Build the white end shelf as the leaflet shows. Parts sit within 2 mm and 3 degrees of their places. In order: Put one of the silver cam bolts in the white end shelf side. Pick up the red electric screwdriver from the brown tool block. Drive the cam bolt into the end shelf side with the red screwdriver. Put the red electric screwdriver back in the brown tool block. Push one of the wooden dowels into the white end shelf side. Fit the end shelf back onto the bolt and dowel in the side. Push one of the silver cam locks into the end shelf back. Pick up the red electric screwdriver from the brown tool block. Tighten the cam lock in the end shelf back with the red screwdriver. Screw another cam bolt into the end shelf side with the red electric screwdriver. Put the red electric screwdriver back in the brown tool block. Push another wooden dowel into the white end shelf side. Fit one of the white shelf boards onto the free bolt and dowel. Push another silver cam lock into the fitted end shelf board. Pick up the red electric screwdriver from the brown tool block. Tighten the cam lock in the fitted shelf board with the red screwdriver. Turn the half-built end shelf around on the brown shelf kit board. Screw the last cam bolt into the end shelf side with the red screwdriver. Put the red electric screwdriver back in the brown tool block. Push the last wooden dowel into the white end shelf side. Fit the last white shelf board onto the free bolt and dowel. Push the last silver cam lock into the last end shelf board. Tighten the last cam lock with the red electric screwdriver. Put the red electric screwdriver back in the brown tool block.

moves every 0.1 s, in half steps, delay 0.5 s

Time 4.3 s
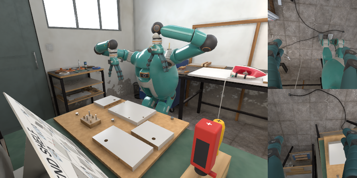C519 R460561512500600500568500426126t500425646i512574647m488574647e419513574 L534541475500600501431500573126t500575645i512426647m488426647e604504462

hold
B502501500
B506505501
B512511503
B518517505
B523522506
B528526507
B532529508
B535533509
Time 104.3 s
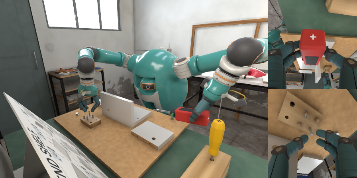C519 R441578410486597520402484508016t500483645i512516646m488516646e431516470 L554561358470592527435501424036t500526644i512474646m488474646e623512396

Rt500504500i500497500m500496500
Rt500505500i500496500m500495500
Rt500505500i500496500
Rt500505500i500496500m500495500
Rt500505500i500496500m500495500
Rt500505500i500496500m500495500
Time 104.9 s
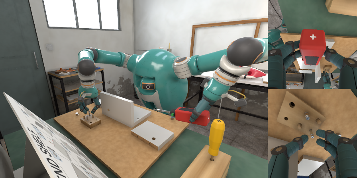C519 R441579410486597520402484508015t500483645i512516646m488516647e431516470 L554561358470592527435501424036t500526644i512474646m488474646e622512396

Rt500505500i500495500m500495500
Rt500501500i500499500m500498500
Rt500503498i500498499m500499499
Rt500505497i500496498m500498498
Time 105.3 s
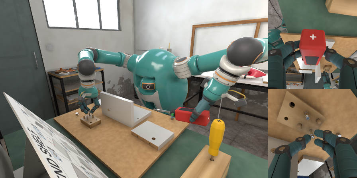C519 R441579410486597520402484508003t500490646i512511646m488510647e431516470 L554561358470592527435501424036t500526644i512474646m488474646e622512396

hold
Ri500494498m500497499
hold
hold
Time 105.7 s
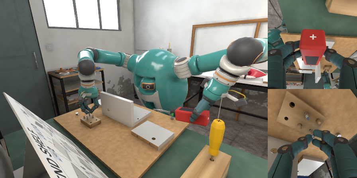C519 R441579410486597520402484508000t500493645i512510647m488506646e431516470 L554561358470592527435501424036t500526644i512474646m488474646e622512396

R500482500
R500462500500498500500
R502448500500494500500
R506442502500490500500
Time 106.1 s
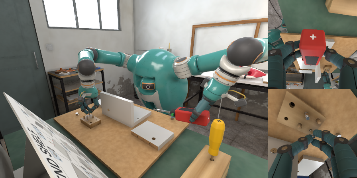C519 R441579410486597520402484508000t500493645i512509647m488504645e431516470 L554561358470592527435501424036t500526644i512474646m488474646e622512396

R518426503500482500500
R532412504500476502500
R548410503500470502500e530444502
R564416505502464500500e542434502
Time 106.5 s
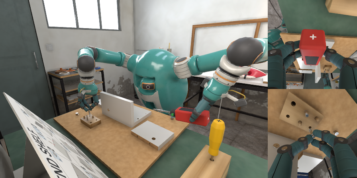C519 R441572410486597520401484507000t500493645i512509647m488504645e432513470 L554561358470592527435501424036t500526644i512474646m488474646e622512396

R576428506502460500500e544442500
R586440505500458500500e542456496
R593456507500458500500e540470492
R598466507502456500500e544476490
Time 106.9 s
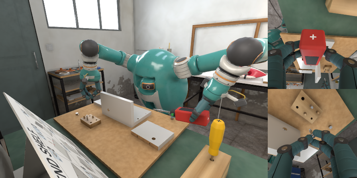C519 R447555410482597517402483490000t500493645i512509647m488504645e436504471 L554561358471592527435501424036t500526644i512474646m488474646e622512396

R602482507502454500500e545482486
R604496506500452500500
R603514509500452500500
R598530507500454500500
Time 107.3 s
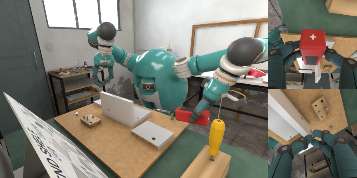C519 R465542411477597511410483460000t500493645i512509647m488504645e445493471 L554561358470592527435501424036t500526644i512474646m488474646e622512396

R591546507500456500500
R582562506502460498500
R568578504502464498500
R554588505500468498500e517534477
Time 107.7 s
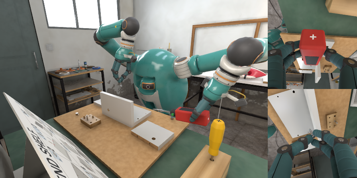C519 R490541412474597502432483428000t500493645i512509647m488504645e454491467 L554561358470592527435501424036t500526644i512474646m488474646e622511396

R536594504500474500500e511538479
R522592503500480500500e503540482
R512574501500486498500
R506552502500492498500
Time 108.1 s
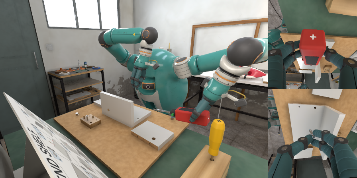C519 R507556413475597495456484412000t500493645i512509647m488504645e461496461 L554561358471592527435501424036t500526644i512474646m488474646e622511396

R502528502500496500500
hold
R500500500t500503499i500494497
hold
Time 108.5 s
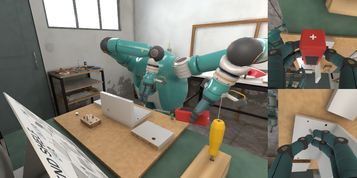C519 R511572413475597492468484407000t500493645i512509647m488504645e463504457 L554561358470592527435501424036t500526644i512474646m488474646e623511396

R500500500498500498500
R500502502492500498500
R500506504486500497500
R498508504484500497500
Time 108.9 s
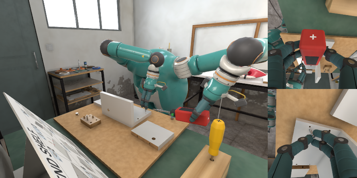C519 R511576414476597491469484406000t500493645i512509646m488504645e463506457 L554561358470592527435501424036t500526644i512474646m488474646e622511396

R498506504488500497500
R500504502494500498500
hold
R500504500
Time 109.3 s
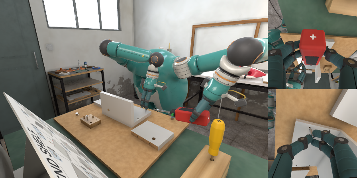C519 R511576414477596486469479407000t500493645i512508646m488504645e461506457 L554561358470592527435501424036t500526644i512474646m488474646e622511396

R500508500
hold
hold
hold
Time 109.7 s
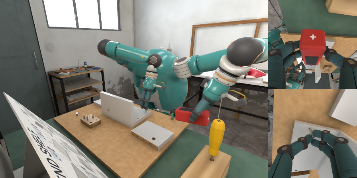C519 R511577414478596480469474409000t500493645i512508646m488504645e459505458 L554561358470592527435501424036t500526644i512474646m488474646e622511396

R500498500
R500496500
R498496502
hold
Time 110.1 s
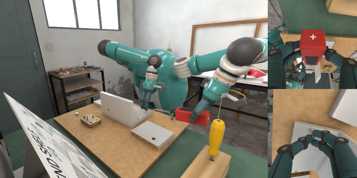C519 R511578414478596480469474409000t500493645i512508646m488504645e459506458 L554561358470592527435501424036t500526644i512474646m488474646e622511396

Li500525492m500527489
hold
R500504500
R500508500
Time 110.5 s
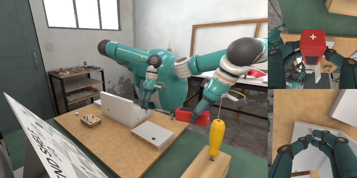C519 R511578414478596480469474409000t500493645i512508646m488504645e459506458 L554561358470592527435501424036t500526644i512474646m488474646e622512396

R500508500
hold
hold
R500502502498516500500
R502502502498532500500
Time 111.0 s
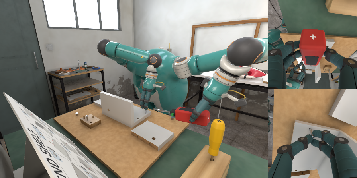C519 R511578414478596480469474409000t500493645i512508646m488504645e459506458 L554561358470592527435501424036t500526644i512474646m488474646e622511396

R504502500500538500500e526494495
R504502500502538500500
R502500500500538500500
R502502502500538500500
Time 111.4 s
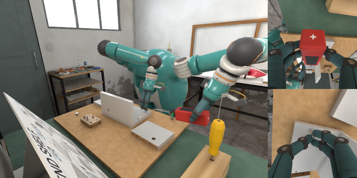C519 R511579414478596480468474409000t500493645i512508646m488504645e459506458 L554561358470592527435501424036t500526644i512474646m488474646e622511396

R502502502500536500500
R502502500500536500500
R502502500500538502500
R502502498500534502500
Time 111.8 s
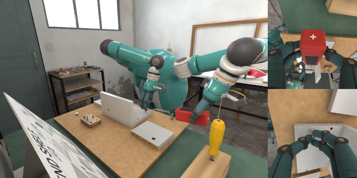C519 R512579414473596488441474424000t500493645i512508646m488504645e464506457 L554561358471592527435501424036t500526644i512474646m488474646e622512396

R502502500500520500500
R500502500500508500500
hold
hold
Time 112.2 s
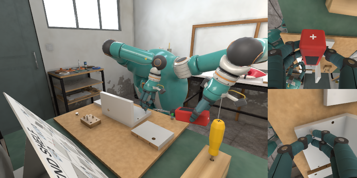C519 R512579415471596495424474440000t500493645i512508646m488504645e468507455 L554561358470592527435501424036t500526644i512474646m488474646e622512396

Ri500497499m500499500
Rt500501500i500499500m500499500
Rt500499500i500501500m500501500
Rt500498500i500502500m500502500
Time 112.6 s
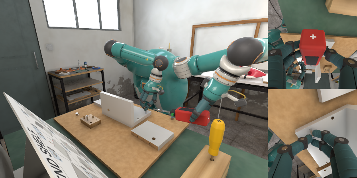C519 R512579415470595499417473451000t500493645i512508646m488504645e469507455 L554561358470592527435501424036t500526644i512474646m488474646e622512396

Rt500496500i500503500m500504500
Rt500495500i500504500m500505500
Rt500492500i500507500m500509501
Rt500494500i500504500m500508501
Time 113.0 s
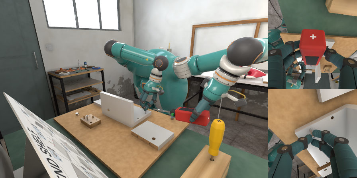C519 R512579415470595499417473451000t500493645i512509646m488504645e469507455 L554561358470592527435501424036t500526644i512474646m488474646e622512396

Rm500506501
hold
Rm500502500
hold
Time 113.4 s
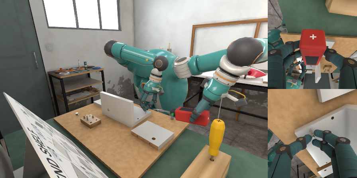C519 R512579415470595499417473450007t500487645i512514646m488509646e469507455 L554561358470592527435501424036t500526644i512474646m488474646e622512396

Ri500500501
hold
hold
R500500500500492500500
R500498500500482500500
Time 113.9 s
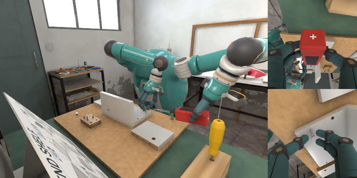C519 R512579415470595499417473450015t500483645i512516647m488516646e469507455 L554561358470592527435501424036t500526644i512474646m488474646e622512396

R498498500502472500500
R498498500502466500500
R498500500502464500500e488494505
R498498500502462500500
R498498500502462500500
R498500500502462500500
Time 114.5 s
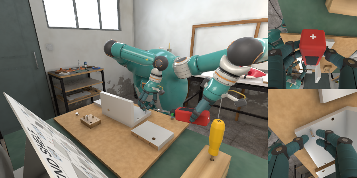C519 R512579415470595496424474441015t500483645i512516647m488516646e467507455 L554561358470592527435501424036t500526644i512474646m488474646e622512396

R498498500500464500500
R498498500500466500500
R498498500502472500500
R498500500502480500500
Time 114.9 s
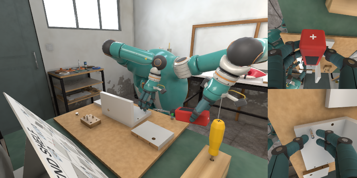C519 R512578414472595490441475424015t500483645i512516647m488516646e465506456 L554561358470592527435501424036t500526644i512474646m488474646e622512396

R500500500500490500500
R500500500500496500500
hold
hold
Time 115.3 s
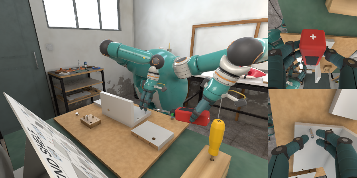C519 R512578414475595484463475411015t500483645i512516647m488516646e461506457 L554561358470592527435501424036t500526644i512474646m488474646e622512396

Rt500504500i500495500m500496500
Rt500505500i500494500
Rt500505500i500494499m500496500
Rt500505500i500494499m500495500
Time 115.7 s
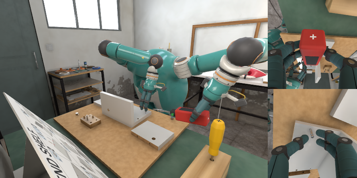C519 R511578414476596482469475408015t500483645i512516647m488516646e460507457 L554561358470592527435501424036t500526644i512474646m488474646e622512396

Rt500505500i500494500
Rt500505500m500495500
Rt500499500i500501500m500495500
Rt500501499i500498499m500498500
Rt500504498i500495498m500499499
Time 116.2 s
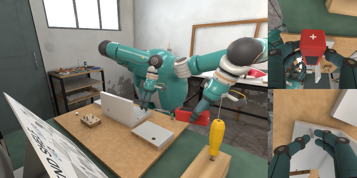C519 R511578414476596482469475408004t500489645i512509646m488511646e460507457 L554561358470592527435501424036t500526644i512474646m488474646e622512396

Rt500507498i500493498m500498499
hold
Rt500505498m500499499
Ri500493497
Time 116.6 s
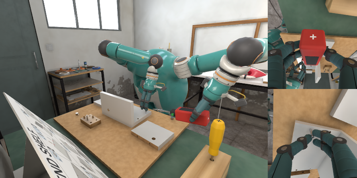C519 R511578414476596482469475408000t500490646i512508647m488506647e460507457 L554561358470592527435501424036t500526644i512474646m488474646e622512396

hold
hold
R500500498506500500500
R500500498510500499500
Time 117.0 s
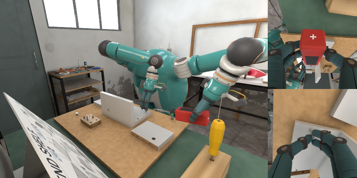C519 R511578414476596482469475408000t500493645i512508647m488505646e460507457 L554561358470592527435501424036t500526644i512474646m488474646e622512396

R502500496512500501500
R502498496510500501500e516500495
hold
hold
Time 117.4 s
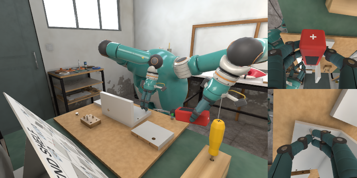C519 R511578414476596483469476408000t500492645i512508647m488505645e460507457 L554561358470592527435501424036t500526644i512474646m488474646e622512396

hold
hold
R500502500500516500500
R500502500500532500500
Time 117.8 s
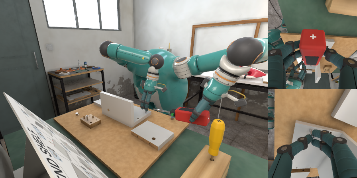C519 R512578413476597490469483407000t500492645i512508647m488505645e463507456 L554561358470592527435501424036t500526644i512474646m488474646e623511396

R500500500500538500500
R500500500500538500500
R502500500500536500500
R502500502500536500500
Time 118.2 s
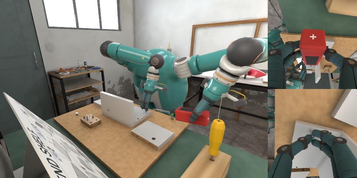C519 R512578413476597491468483407000t500492645i512508647m488505645e463508456 L554561358470592527435501424036t500526644i512474646m488474646e622511396

R502500500500538500500
R502500500500538500500e514498497
R502502500500536502500
R502500500500534500500
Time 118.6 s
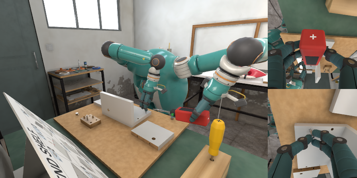C519 R512578414475597498443483419000t500493645i512508647m488505645e466508455 L554561358471592527435501424036t500526644i512474646m488474646e622511396

R500500500500522500500
hold
hold
Rt500503499i500495498
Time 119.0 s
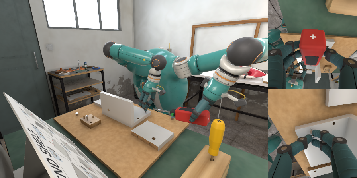C519 R512578414475597505423483438000t500492645i512507647m488505645e468508455 L554561358470592527435501424036t500526644i512474646m488474646e623511396

Rt500501500i500498500
Rt500499500i500501500m500501500
Rt500498500i500502500m500503500
Rt500497499i500503499m500504500
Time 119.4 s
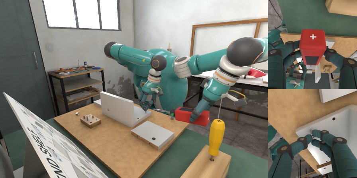C519 R512578414475597508416483449000t500492645i512507647m488505645e469509454 L554561358470592527435501424036t500526644i512474646m488474646e622511396

Rt500496499i500505499m500505500
Rt500493500i500508500m500507501
Ri500506500m500507501
Rm500505501
Rm500503501
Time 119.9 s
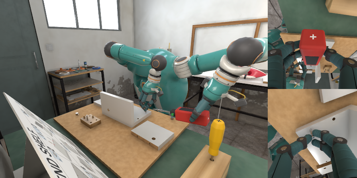C519 R512578414475597508416483448000t500490646i512509647m488506645e469509454 L554561358470592527435501424036t500526644i512474646m488474646e622511396

hold
hold
R500482500m500501500 L498496502496510506500
R500462498 L496494504493522512500
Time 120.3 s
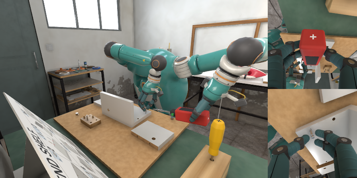C519 R512578414475597508416483448014t500483645i512516646m488514646e469509454 L554561358470592527435501424036t500526644i512474646m488474646e623511396

R494440498500496500500m500501500 L493488512491534519500
R484424499502492500500 L489484519487544523500t500471489m500528488
R464416496502486500500e481454523 L483478525483548525500
R444414493500480500500 L480476529483548527500
R425424490500476500500 L478474531483548527500
